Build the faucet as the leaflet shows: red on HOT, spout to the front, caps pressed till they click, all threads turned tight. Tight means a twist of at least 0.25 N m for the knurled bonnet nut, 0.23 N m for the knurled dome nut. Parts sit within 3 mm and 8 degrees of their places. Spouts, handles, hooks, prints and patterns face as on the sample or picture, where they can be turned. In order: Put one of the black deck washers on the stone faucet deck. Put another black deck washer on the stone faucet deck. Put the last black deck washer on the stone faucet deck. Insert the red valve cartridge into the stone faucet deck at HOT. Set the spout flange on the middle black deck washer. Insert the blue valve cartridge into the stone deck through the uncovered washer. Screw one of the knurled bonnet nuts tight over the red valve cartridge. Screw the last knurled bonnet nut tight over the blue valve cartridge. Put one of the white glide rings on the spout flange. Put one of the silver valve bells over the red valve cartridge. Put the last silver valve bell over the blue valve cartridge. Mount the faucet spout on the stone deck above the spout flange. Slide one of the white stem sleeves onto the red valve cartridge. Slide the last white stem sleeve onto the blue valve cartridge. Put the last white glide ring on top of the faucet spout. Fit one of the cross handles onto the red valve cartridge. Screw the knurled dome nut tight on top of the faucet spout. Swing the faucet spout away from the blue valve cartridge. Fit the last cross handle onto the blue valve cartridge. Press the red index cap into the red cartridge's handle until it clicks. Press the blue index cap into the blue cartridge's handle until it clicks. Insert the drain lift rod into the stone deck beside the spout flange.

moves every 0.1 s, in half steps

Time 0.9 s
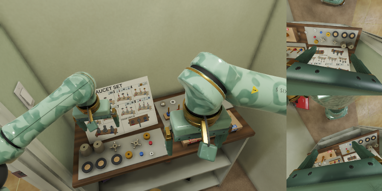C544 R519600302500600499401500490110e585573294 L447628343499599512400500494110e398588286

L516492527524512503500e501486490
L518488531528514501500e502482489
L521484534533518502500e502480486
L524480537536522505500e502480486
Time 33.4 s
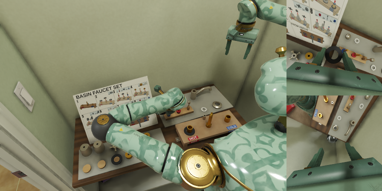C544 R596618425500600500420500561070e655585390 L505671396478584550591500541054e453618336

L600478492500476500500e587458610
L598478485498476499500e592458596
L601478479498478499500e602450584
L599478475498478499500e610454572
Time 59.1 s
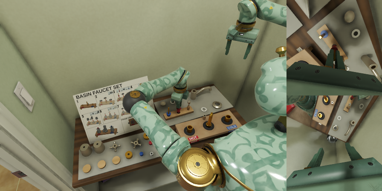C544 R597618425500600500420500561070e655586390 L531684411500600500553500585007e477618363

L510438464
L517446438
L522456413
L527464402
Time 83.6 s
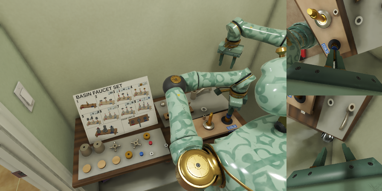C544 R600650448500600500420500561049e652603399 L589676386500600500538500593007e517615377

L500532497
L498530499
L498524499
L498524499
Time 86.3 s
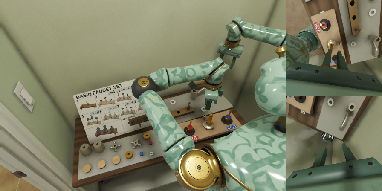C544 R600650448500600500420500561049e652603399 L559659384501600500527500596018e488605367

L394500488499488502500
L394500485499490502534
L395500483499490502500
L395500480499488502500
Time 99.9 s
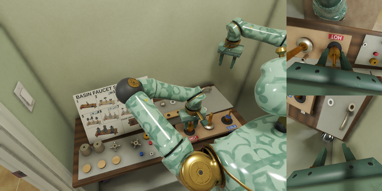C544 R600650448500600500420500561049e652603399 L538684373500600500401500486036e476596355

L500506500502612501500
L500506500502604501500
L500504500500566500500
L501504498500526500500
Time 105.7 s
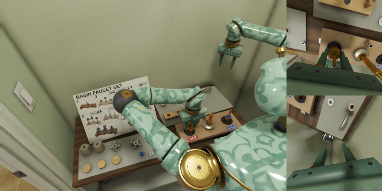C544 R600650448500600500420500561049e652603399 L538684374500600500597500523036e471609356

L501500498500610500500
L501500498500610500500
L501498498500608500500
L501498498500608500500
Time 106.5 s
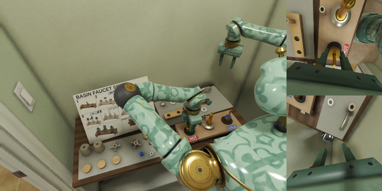C544 R600650448500600500420500561049e652603399 L538684374500600500507500400036e473602356

L501498498502610501500
L501498498500610500500
L501498498500608500500
L501498498500610500500
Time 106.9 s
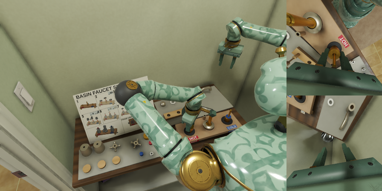C544 R600650448500600500420500561049e652603399 L538684374500600500432500427036e475599356

L501498498500610500500e510480498
L501498498501608498500
L501498498500608500500
L501498498500610500500
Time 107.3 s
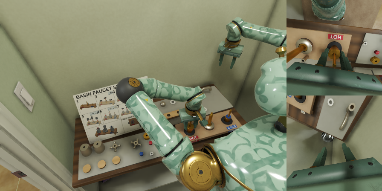C544 R600650448500600500420500561049e652603399 L538684374500600500400500500036e477596355

L501498498501610498500
L501498498500602500500
L501498498500564500500
L501498498500522500500
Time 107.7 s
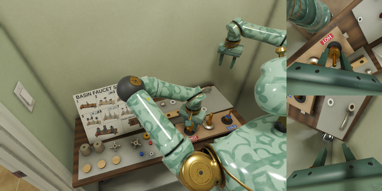C544 R600650448500600500420500561049e652603399 L538684374500600500422500563036e477594355

L501498498500504500500
hold
L501498498500500500511
hold
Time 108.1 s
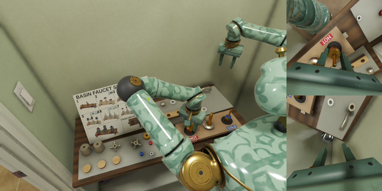C544 R600650448500600500420500561049e652603399 L538684374500600500423500564039e477594355

hold
hold
L500500500500492500500
L500500500500454500500
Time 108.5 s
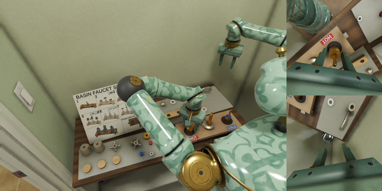C544 R600650448500600500420500561049e652603399 L538684374500600500419500559047e477594355

L498500499500414500500
L500500497501396498500e496506499
L501498498501392498500
L500498500500390500500
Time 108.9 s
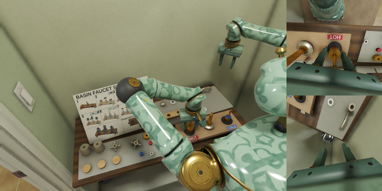C544 R600650448500600500420500561049e652603399 L538684374500600500401500486047e476596355

L500498500500390500500
L500500497500392500500
L500500497500390500500
L500500500500390500500
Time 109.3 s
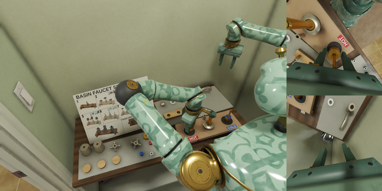C544 R600650448500600500420500561049e652603399 L538684374500600500443500418047e475599356

L500500500501392498500e493508499
L500498500501392498500
L500498497500390500500
L500500497500390500500
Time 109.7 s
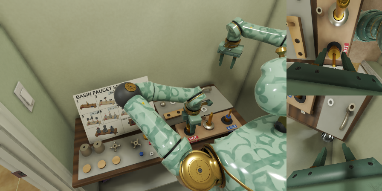C544 R600650448500600500420500561049e652603399 L538684374500600500511500401047e473602356

L500500500500392500500
L500500500500392500500
L501498498500390500500
L500500497500392500500
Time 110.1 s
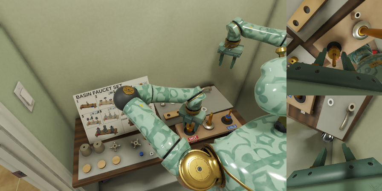C544 R600650448500600500420500561049e652603399 L538684374500600500580500440047e472606356

L501500498500392500500e496514502
L500500500500392500500
L500498500500390500500
L500500497500390500500
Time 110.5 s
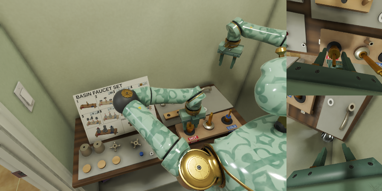C544 R600650448500600500420500561049e652603399 L538684374500600500596500527047e471610356

L500500497502390501500
L501500498500392500500
L500498500500392500500e497514500
L500498500500392500500
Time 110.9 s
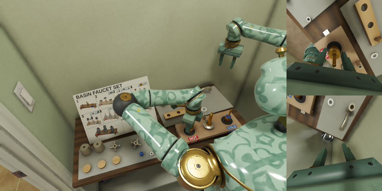C544 R600650448500600500420500561049e652603399 L538684374500600500547500588047e469614356

L500500497500392500500
L500500497500390500500
L500500500500398500500
L500500500500436500500
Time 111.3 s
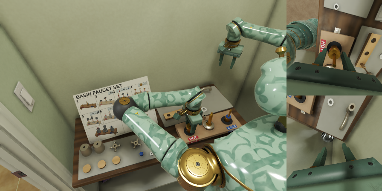C544 R600650448500600500420500561049e652603399 L538684374500600500473500596047e468620357

hold
hold
L501500498500500500476
hold
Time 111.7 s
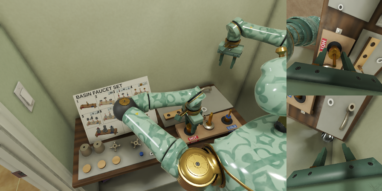C544 R600650448500600500420500561049e652603399 L538684374500600500469500595036e468621357

hold
L500498497
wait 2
L500498497500546500500
L500498497500592500500
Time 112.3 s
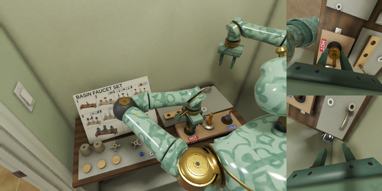C544 R600650448500600500420500561049e652603399 L538684374500600500482500598036e468620357

L500498497500608500500e506470500
L500498497500610500500
L501498498500608500500
L501498498500608500500
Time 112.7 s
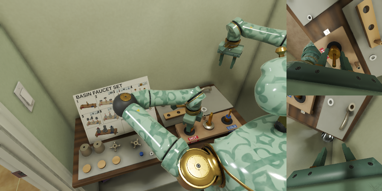C544 R600650448500600500420500561049e652603399 L538684374500600500559500581036e469614356

L501498498500608500500
L500498497500610500500
L500498497500610500500e507472498
L501498498500610500500
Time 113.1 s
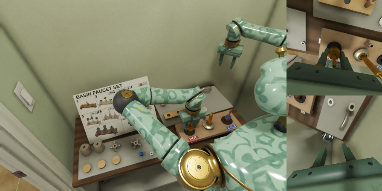C544 R600650448500600500420500561049e652603399 L538685374500600500599500513036e471609356

L501498498500610500500
L501498498500608500500
L501498498500608500500
L501498498500608500500
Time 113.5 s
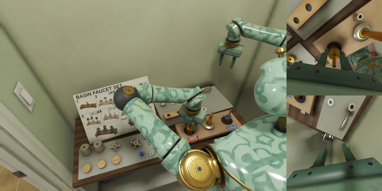C544 R600650448500600500420500561049e652603399 L538685374500600500583500445036e472606356

L501498498500610500500
L501498498500610500500e507480498
L501498498500608500500
L501498498500608500500
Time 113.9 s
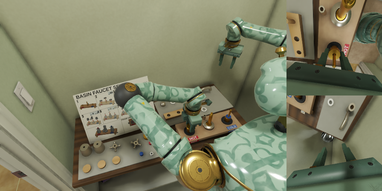C544 R600650448500600500420500561049e652603399 L538685374500600500506500400036e474602356

L501498498500608500500
L501498498500610500500
L501498498500610500500e510480498
L501498498500608500500
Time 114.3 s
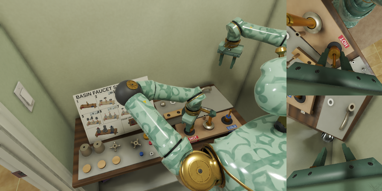C544 R600650448500600500420500561049e652603399 L538685374500600500431500427036e475599356

L501498498500608500500
L501498498500602500500
L501498498500564500500
L501498498500524500500
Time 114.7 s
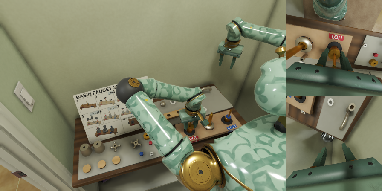C544 R600650448500600500420500561049e652603399 L538685374500600500401500486036e476597356

hold
hold
L501498498500500500511
hold
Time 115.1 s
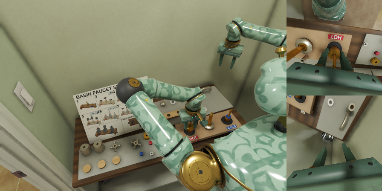C544 R600650448500600500420500561049e652603399 L538685374500600500401500488036e476596356

hold
hold
L500498500500492500500
L500498500500454500500
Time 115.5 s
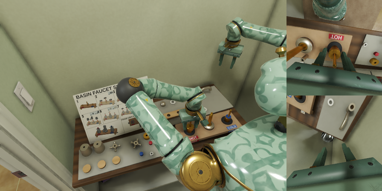C544 R600650448500600500420500561049e652603399 L538685374500600500401500486047e476596356

L498500499500414500500
L498500499500394500500
L500500497500390500500
L501498498501390498500e497510500
